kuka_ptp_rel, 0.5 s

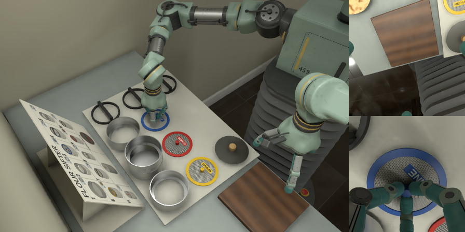R joints 54 74 -66 107 -132 99 88, 402 -442 888, 0 0 -100, -5 100 0, 8, tips 0 -13 146, 11 6 146, -10 6 146. L joints 105 21 -83 101 -116 122 -50, 449 52 1140, 0 0 -100, 0 -100 0, 142, tips 0 82 147, 71 -41 147, -71 -41 147. Torso joints 410. Base. Camera 942 74 1795, -50 -39 -77, -62 78 1

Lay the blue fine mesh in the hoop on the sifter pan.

R: PTP_REL {A1 13.96, A2 -4.74, A3 0.07, A4 -2.00, A5 -3.20, A6 17.97, A7 -6.81}
R: GRIP(0.0)
L: PTP_REL {A1 -0.02, A2 0.05, A3 -0.02, A4 -0.04, A5 0.00, A6 -0.02, A7 -0.07}
